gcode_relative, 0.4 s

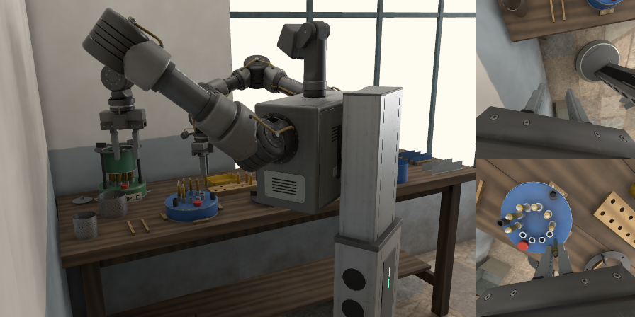R 527 -72 151, 0 0 -100, 30 -95 0, 10. L 431 350 320, 0 0 -100, -80 -61 0, 41. Base. Camera -462 1057 582, 58 -78 -25, -81 -59 -3

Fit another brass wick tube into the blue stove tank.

T1 G91 G1 X-2.1 Y71.6 Z-6.4 A0.0 B-0.3 C1.4 S0.4
